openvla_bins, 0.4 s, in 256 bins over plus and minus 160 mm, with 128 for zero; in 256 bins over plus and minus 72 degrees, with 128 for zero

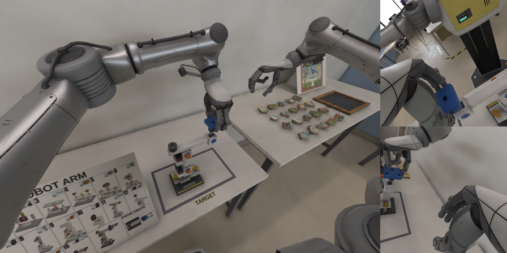R 306 -156 603, -23 82 53, -93 -34 12, 38, tips 14 23 134, 25 78 135, 7 77 136, -11 43 72. L 86 -15 492, 2 76 64, -44 -57 69, 50, tips 13 -17 134, 26 -83 135, 7 -84 135, -11 -46 60. Base. Camera 633, 0 -75 -66

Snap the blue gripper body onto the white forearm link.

128 128 128 128 128 128 93 128 128 128 128 128 128 128 128 128 128 128 128 128 131 129 128 129 127 87 128 128 128 128 128 128 128 128 128 128 128 128 128 128 128
